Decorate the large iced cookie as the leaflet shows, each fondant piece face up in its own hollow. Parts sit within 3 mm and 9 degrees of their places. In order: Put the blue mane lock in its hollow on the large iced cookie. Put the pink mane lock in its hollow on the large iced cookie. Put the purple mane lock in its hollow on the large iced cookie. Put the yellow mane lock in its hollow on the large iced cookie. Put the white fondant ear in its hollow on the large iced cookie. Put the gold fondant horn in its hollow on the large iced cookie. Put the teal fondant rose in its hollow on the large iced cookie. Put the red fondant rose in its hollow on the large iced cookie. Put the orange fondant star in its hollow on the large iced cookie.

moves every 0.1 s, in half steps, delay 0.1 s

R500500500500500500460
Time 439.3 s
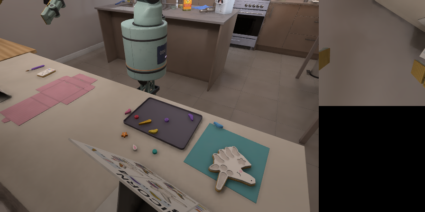C538 R393527390492540409600507494176e422378485

R514502496500498500460
R535504487502492501460
R562508478506484502460
R583512472509476505460
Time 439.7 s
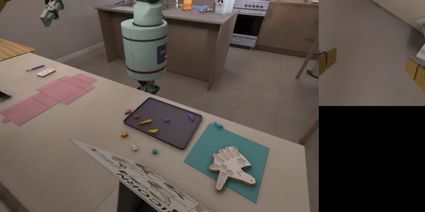C538 R398527388495541409600507498148e423378484

R592514470510468509460
R585514470511464513460
R576512476512464516460
R569510478512464516460
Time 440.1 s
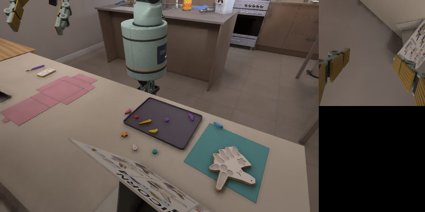C538 R415530382510548413597515520097e429377480

R560508480512464518460
R553508482511466520460
R552508484512466522460
R550508485512468522500
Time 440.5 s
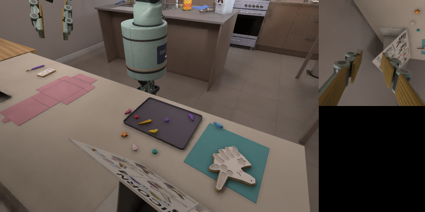C538 R427532378523557421587525543039e436375478

R546506484510468524500
R544506485507470525500
R544506485507470525500
R544506485507470525500
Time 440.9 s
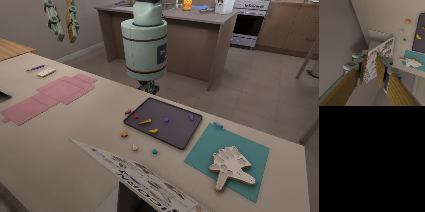C538 R437534375529566431569536563021e443373477

R542504485507472527500
R541506487507472527500
R541504487507472527500
R539506486505472526500
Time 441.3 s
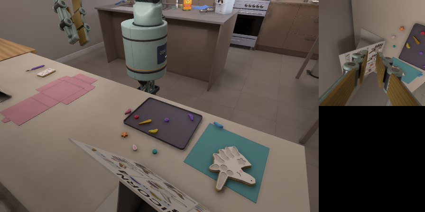C538 R446535372529575440547543577021e451371476

R541506487504472528500
R541506487502472528500
R543506489502472528500
R543504489502472528500
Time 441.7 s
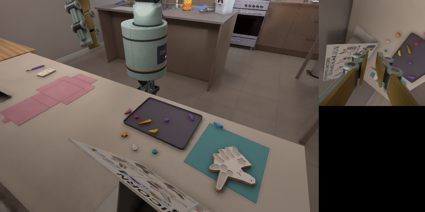C538 R454536369525582448521548585021e459370475

R543504489502470528500
R543506489501470527500
R541508489501472527500
R543508489499472525500
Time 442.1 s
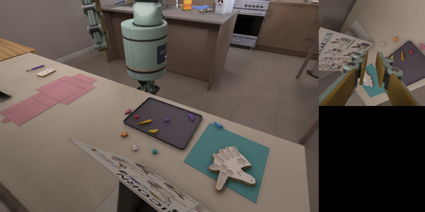C538 R463538367518586453493549587021e466369474

R543508489499472525500
R542508491499470527500
R544508492499470527500
R546510492497470526500
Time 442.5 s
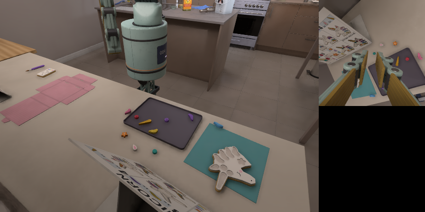C538 R472539365511589456466545582021e473369472

R544510492497470524500
R546510492495470524500
R546510492495468524500
R547512495495468524500
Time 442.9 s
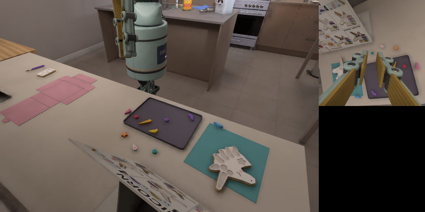C538 R481542364505589455442539571021e480370470

R548510493496468522500
R548510493496468522500
R548512493496468522500
R549512495496468522500
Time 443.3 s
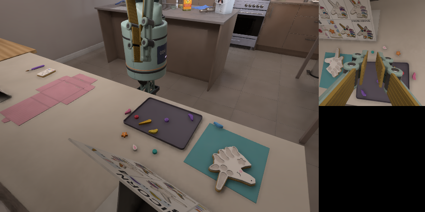C538 R490545362500588453421529554021e487371467

R549512495498468522500
R549512495498466520500
R551514496496466520500
R551516496496466520500
